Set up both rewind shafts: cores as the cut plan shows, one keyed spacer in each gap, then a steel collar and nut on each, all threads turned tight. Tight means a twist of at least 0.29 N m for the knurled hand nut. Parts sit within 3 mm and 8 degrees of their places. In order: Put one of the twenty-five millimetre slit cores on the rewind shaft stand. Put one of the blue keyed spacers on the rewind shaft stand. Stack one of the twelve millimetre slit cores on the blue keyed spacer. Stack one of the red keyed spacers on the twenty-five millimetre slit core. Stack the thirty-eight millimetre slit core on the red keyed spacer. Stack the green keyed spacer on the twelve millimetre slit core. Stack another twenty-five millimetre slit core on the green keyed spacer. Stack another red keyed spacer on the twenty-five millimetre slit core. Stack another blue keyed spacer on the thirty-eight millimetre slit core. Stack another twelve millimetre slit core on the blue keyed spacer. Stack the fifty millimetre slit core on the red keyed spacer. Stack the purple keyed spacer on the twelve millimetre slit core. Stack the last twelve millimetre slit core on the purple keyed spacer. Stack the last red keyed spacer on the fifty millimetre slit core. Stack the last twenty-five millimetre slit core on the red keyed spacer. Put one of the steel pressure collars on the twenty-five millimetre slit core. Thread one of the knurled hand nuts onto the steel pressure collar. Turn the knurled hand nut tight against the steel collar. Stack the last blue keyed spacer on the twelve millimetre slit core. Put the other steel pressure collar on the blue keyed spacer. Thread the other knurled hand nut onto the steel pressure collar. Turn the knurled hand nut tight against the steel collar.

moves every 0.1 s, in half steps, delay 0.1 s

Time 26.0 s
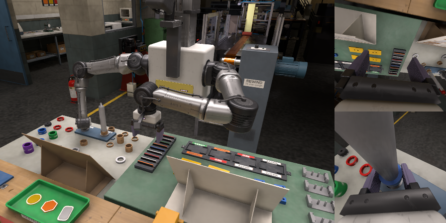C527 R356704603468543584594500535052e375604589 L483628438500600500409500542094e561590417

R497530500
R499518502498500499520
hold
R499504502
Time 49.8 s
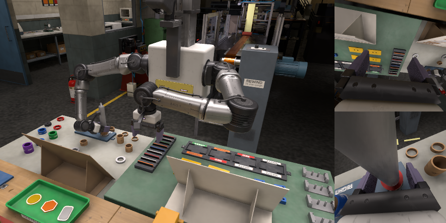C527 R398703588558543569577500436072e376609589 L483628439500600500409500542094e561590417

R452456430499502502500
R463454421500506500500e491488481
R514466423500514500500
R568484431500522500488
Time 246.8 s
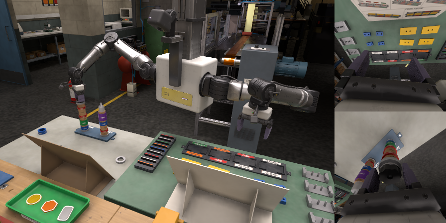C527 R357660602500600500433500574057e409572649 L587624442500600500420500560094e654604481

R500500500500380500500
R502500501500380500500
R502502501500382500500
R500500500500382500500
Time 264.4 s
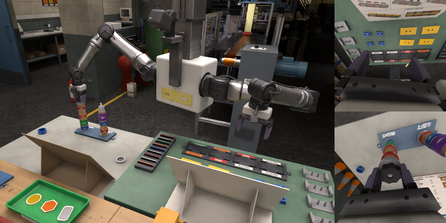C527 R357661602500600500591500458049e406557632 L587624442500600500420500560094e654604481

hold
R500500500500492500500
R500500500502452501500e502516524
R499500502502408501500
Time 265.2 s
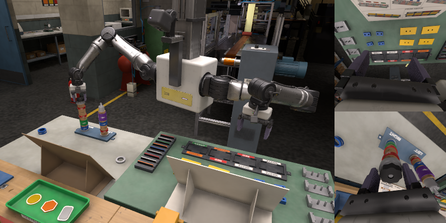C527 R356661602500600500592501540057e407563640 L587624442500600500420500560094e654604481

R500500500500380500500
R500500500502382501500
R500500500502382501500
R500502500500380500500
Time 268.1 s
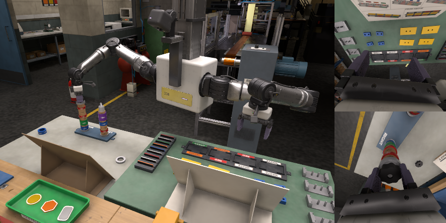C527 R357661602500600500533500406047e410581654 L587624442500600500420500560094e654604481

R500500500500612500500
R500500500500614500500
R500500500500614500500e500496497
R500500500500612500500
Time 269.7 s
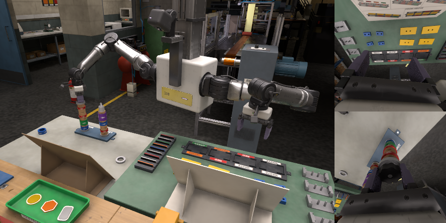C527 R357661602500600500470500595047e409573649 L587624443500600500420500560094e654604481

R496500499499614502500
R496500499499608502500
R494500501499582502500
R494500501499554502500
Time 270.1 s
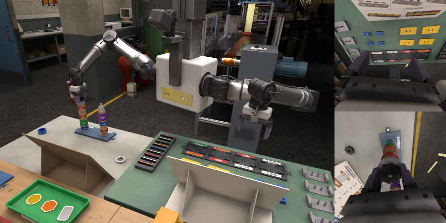C527 R357661602500600500544500590047e408569646 L587624442500600500420500560094e654604481

R494500501499536502500
R494500501499532502500
R496500502499532502500
R496500502500532503500
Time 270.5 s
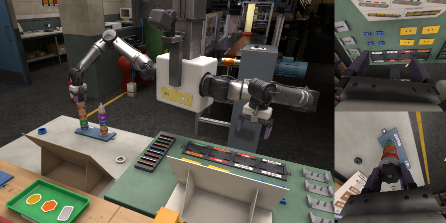C527 R357661602500600500567500574047e408567644 L587624442500600500420500560094e654604481

R496500502502532501500
R496500502502532501500
R496500502500532500500
R496500502500532500500
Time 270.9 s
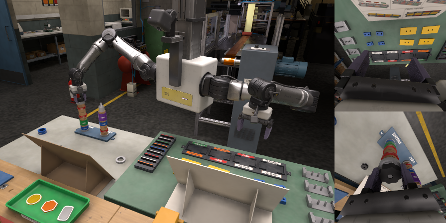C527 R357661602500600500582500557047e408566643 L587624442500600500420500560094e654604481

R496500502500532500500
R496500502502532501500
R496500502502532501500
R496500502500532500500
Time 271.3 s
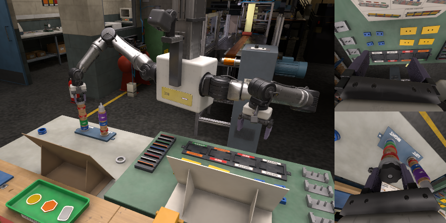C527 R357661602500600500593500537047e407564641 L587624442500600500420500560094e654604481

R496500502500532500500e501496496
R496500502500532500500
R496498502500532500500
R498498503500532500500
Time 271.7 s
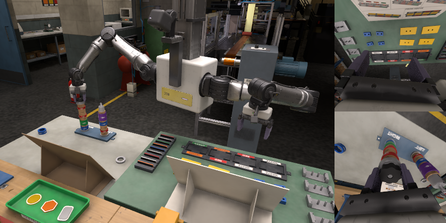C527 R357661602500600500599500515047e407563640 L587624442500600500420500560094e654604481

R498498503500532500500
R498498503502532501500
R498498503502534501500
R498498503500534500500
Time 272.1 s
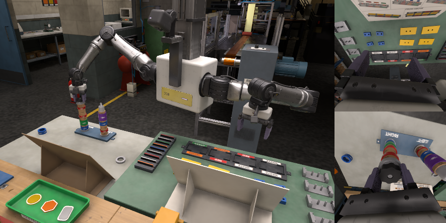C527 R357661602500600500600500493047e407561637 L587624442500600500420500560094e654604481

R497500500500538500500
R500500500500490500500
hold
hold
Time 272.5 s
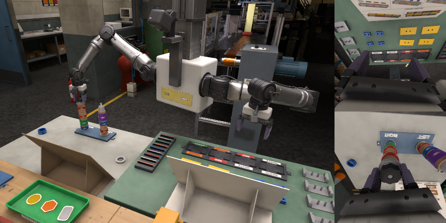C527 R357661602500600500599500487048e407560636 L587624442500600500420500560094e654604481

hold
hold
R498500499500498500518
hold
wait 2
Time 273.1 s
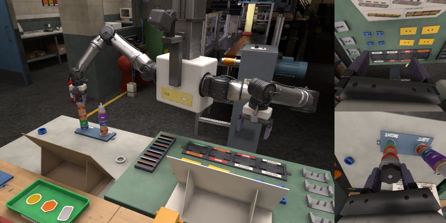C527 R357661602500600500599500489048e407560637 L587624442500600500420500560094e654604481

hold
R502500501
hold
hold
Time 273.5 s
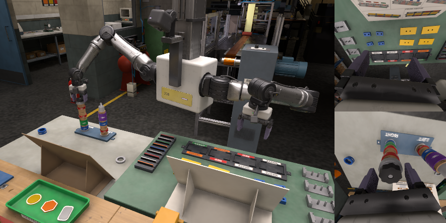C527 R357661602500600500599500490066e407560637 L587624442500600500420500560094e654604481

R500474500
R497446500
R484424501
R468420504
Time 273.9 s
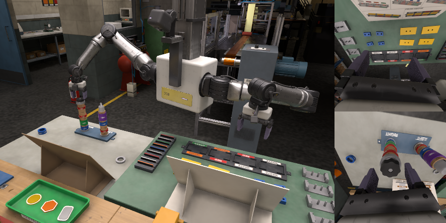C527 R356654602500600500599500490066e409557637 L587624442500600500420500560094e654604481

R445432504
R428452507
R431476507
R446488506
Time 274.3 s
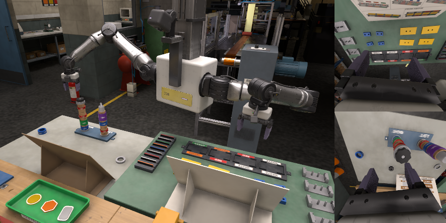C527 R345642603500600500599500490066e410556637 L587624442500600500420500560094e654604481

R470498503
hold
hold
R500500500499500502500
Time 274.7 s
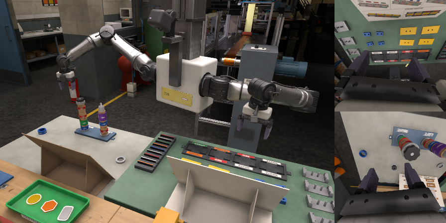C527 R339641604500600500599500490066e406560635 L587624442500600500420500560094e654604481

R500500500
hold
hold
hold
B503500505
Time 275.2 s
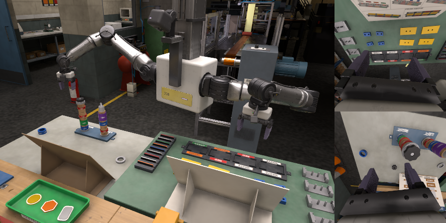C527 R339641604500600500599500490066e406560636 L587624442500600500420500560094e654604481

B511502518
B521505537
B531507554
B537507563
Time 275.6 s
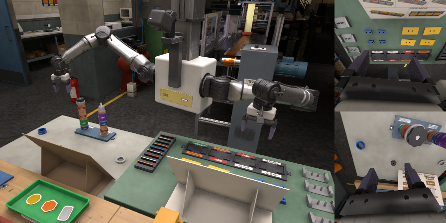C527 R335641586500600500600500497066e401560626 L593624442500600500416500555094e656604483

B537506562
B532503553
B522501538
B511500518
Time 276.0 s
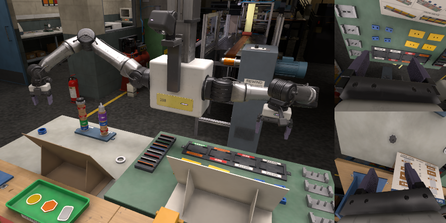C527 R327641540500600500599500513066e386560590 L605623440500600500408500540094e662604493

hold
hold
hold
hold
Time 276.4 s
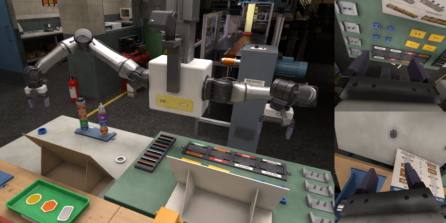C527 R327641537500600500599500515066e384560584 L607624441500600500408500538094e662604495

hold
hold
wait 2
R498500499497498500500
R498500496494494501500e501502506
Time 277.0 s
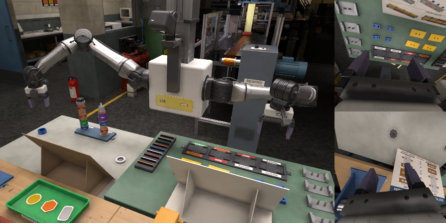C527 R327641536500600500599500515066e384560584 L607624441500600500408500538094e662604495

R496500495489492502500e501502508
R493500492485490504500e503500510
R491500489481486506500e503502512
R489500487478484506500e504504515
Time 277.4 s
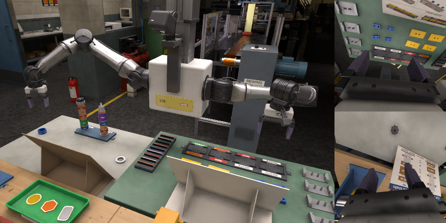C527 R326641535499600493598503520066e384560585 L607624441500600500408500538094e662604495

R487498488476482510500e503508520
R482494487473480513500e504508522
R478494486471478516500e505510524
R475492487470480520500e505510524
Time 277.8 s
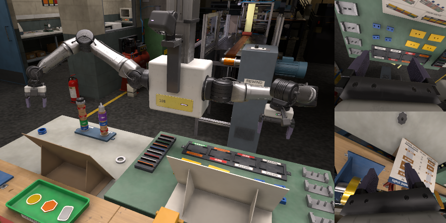C527 R323641533495597476594513531066e385562589 L607624441500600500408500538094e662604495

R471490489471480526500e506512526
R466486492470482530500e506512529
R461486496471482536500e506516529
R456482503475486541500e506516529
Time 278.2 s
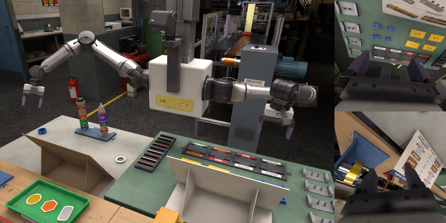C527 R317639530484588455585536539066e386564594 L607624441500600500408500538094e662604495

R453482510478490544500e506518529
R450482518483494547500e506520529
R447486526488496551500e506524529
R446488533495502551500e504524528
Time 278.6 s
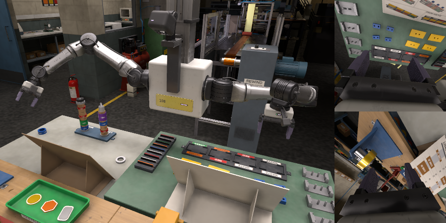C527 R308635532464571440566565537066e387568600 L607624441500600500408500538094e662604495

R447490543501508550500e504524528
R447496553507512548500e506526526
R451504561514516545500e504530525
R455510566522518541500e504528522
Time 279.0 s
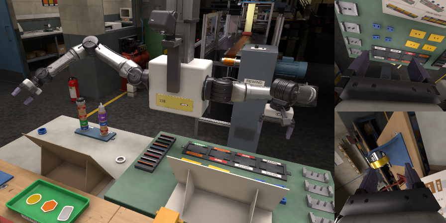C527 R297633540440554441541584535066e388573606 L607624441500600500408500538094e662604495

R461516571527522537500e502530521
R468526578533524529500e503528520
R477532580538524523500e501532518
R484538580542524513500e501530516
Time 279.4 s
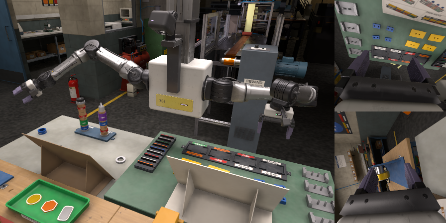C527 R288637554420544460525586545066e388579610 L606624441500600500408500538094e662604495

R492546576544524507500e501528513
R499550573544522500500e500526510
R507552569545518493500e500528510
R515552565544516487500e500524507
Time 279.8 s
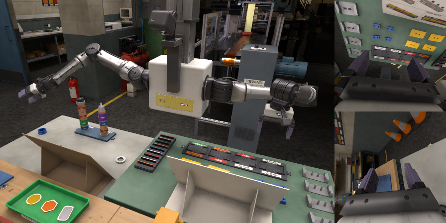C527 R286645570412547487528571565066e388585613 L607624441500600500408500538094e662604495

R520552557542514483500e500524507
R525552550540512479500e500526507
R527550544536508477500e499520504
R531546540535506476500e497516500
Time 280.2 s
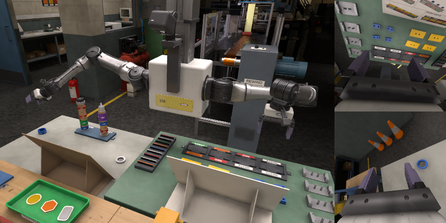C527 R290656582418556511542545579066e388590615 L607624441500600500408500538094e662604495

R530542534530504475500e497516500
R530538527526502474500e497516500
R526532522522502476500e499516502
R524528518520500480500e500514503
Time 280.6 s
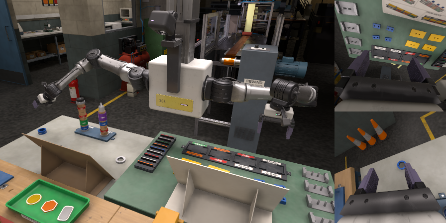C527 R296665590429565527550519585066e388594615 L607624441500600500408500538094e662604495

R519522514515500483500e499514502
R517518510509500487500e498506499
R512512507507500490500e498504499
R506506505505500494500
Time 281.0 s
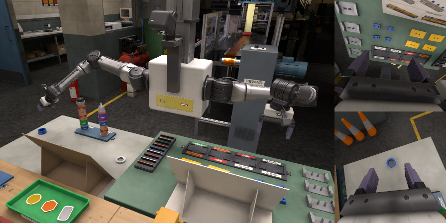C527 R300670593437570535551503586066e388596615 L607624441500600500408500538094e662605495

hold
hold
hold
R482516501506500512503
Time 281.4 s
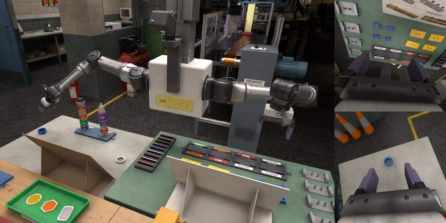C527 R301671593439571536551500586066e388596615 L607624441500600500408500538094e662604495

R462538505514500522500
R452562505516500526500
R452578505516500526500
R455588504514500525500
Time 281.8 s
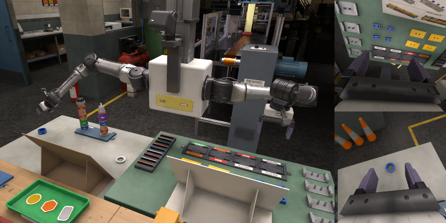C527 R295678594432561541551500586069e383600609 L607624441500600500408500538094e662604495

R458590504514500522500
R465590507509500514500
R471586506506498509500
R480572507
